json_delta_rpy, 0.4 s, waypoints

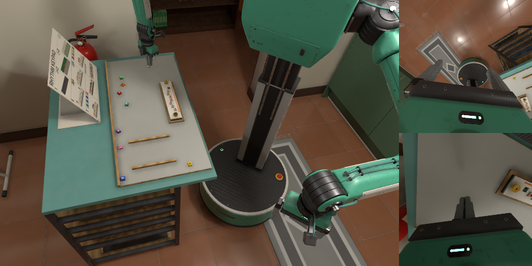R 35 -678 82, 1 2 -100, 26 96 2, 2. L 629 245 303, 0 1 -100, 0 -100 -1, 110. Base. Camera 1039 115 1063, -57 -26 -78, -48 87 6

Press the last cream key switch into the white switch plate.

{"right": {"position": {"x": 44.7, "y": 125.7, "z": -1.6}, "rotation": {"roll": -0.6, "pitch": 0.8, "yaw": 10.7}, "grip": 0.00}, "left": {"position": {"x": 0.1, "y": 0.2, "z": -0.1}, "rotation": {"roll": -0.1, "pitch": 0.0, "yaw": 0.0}}}
